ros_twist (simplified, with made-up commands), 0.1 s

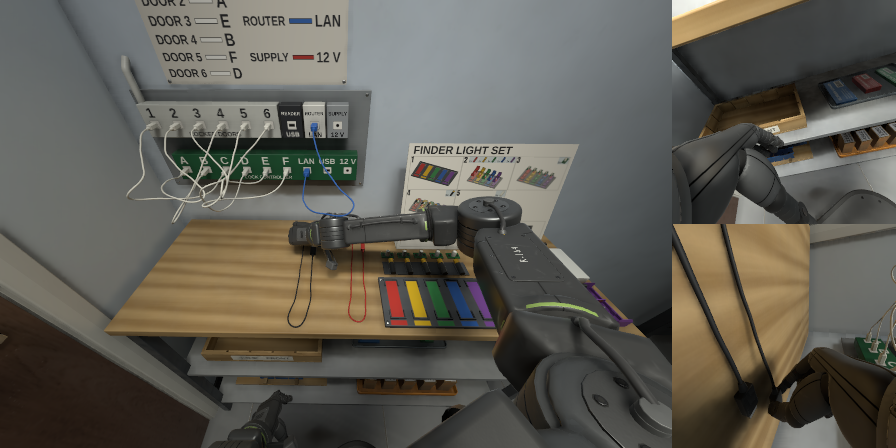R 624 -151 844, 64 -30 -71, 43 90 0, 5, tips 13 27 105, 13 51 105, 5 37 55, -8 33 50, -18 33 45. L 265 16 661, -23 -32 -92, -97 13 20, 81, tips 13 10 103, 18 -89 104, 3 -90 105, -11 -90 102, -24 -88 86. Base. Head -24 40. Camera 130 -36 1326, 70 -31 -64, -41 -91 0

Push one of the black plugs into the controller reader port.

right_twist: {linear: {x: -0.021, y: -0.182, z: 0.091}, angular: {x: 0.00, y: 0.00, z: 0.00}}
right_gripper: {position: 0.000}
right_thumb: {thumb_x: 0.000, thumb_y: 0.000, thumb_z: 0.000}
right_index: {index_x: 0.000, index_y: 0.000, index_z: 0.000}
right_middle: {middle_x: 0.000, middle_y: 0.000, middle_z: 0.000}
right_ring: {ring_x: 0.000, ring_y: 0.000, ring_z: 0.000}
right_little: {little_x: 0.000, little_y: 0.000, little_z: 0.000}
left_twist: {linear: {x: 0.000, y: 0.003, z: 0.000}, angular: {x: 0.00, y: 0.00, z: 0.00}}
left_gripper: {position: 0.081}
left_thumb: {thumb_x: 0.000, thumb_y: 0.000, thumb_z: 0.000}
left_index: {index_x: 0.000, index_y: 0.000, index_z: 0.000}
left_middle: {middle_x: 0.000, middle_y: 0.000, middle_z: 0.000}
left_ring: {ring_x: 0.000, ring_y: 0.000, ring_z: 0.000}
left_little: {little_x: 0.000, little_y: 0.000, little_z: 0.000}
cmd_vel: {linear: {x: 0.000, y: 0.000}, angular: {z: 0.00}}
head: {pan: 0.00, tilt: 0.00}
